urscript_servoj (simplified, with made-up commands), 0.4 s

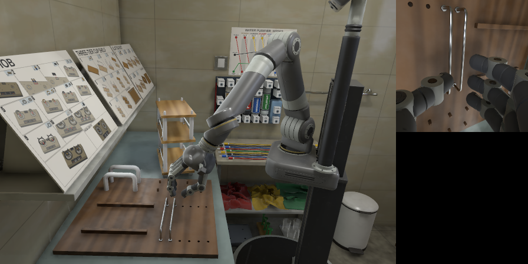R joints -57 22 8 110 -52 39 64, 408 495 152, 45 18 -88, 81 34 48, 19, tips 0 -24 176, 30 18 177, 0 18 178, -30 18 178. Torso joints 694. Camera 68 1226 647, 34 -88 -33, -93 -37 3
servoj([-0.9925, 0.3771, 0.1324, 1.9201, -0.9055, 0.6733, 1.1089])
rq_move(224)
set_thumb([0.000, -0.024, 0.176])
set_index([0.030, 0.018, 0.177])
set_middle([0.000, 0.018, 0.178])
set_ring([-0.030, 0.018, 0.178])
set_torso([0.694])

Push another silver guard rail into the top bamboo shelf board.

servoj([-1.1694, 0.5048, 0.0196, 1.8842, -1.0415, 0.6077, 1.3799])
rq_move(229)
set_thumb([0.000, -0.021, 0.176])
set_index([0.030, 0.020, 0.178])
set_middle([0.000, 0.020, 0.178])
set_ring([-0.030, 0.019, 0.178])
